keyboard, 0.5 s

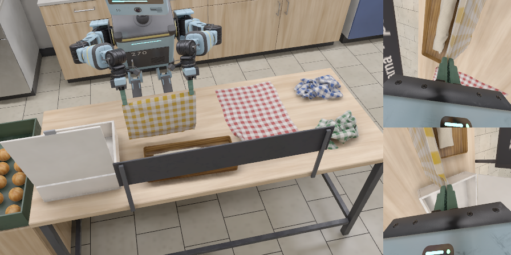R -345 1094 1247, 9 90 -42, 17 -43 -89, 2. L -38 1096 1309, 8 91 -41, -17 42 89, 2. Base. Camera 1386, -2 71 70, 100 3 0

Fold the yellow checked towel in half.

R> a3 f14 w19 i2 x2 L> a4 f14 w19 i2 x1
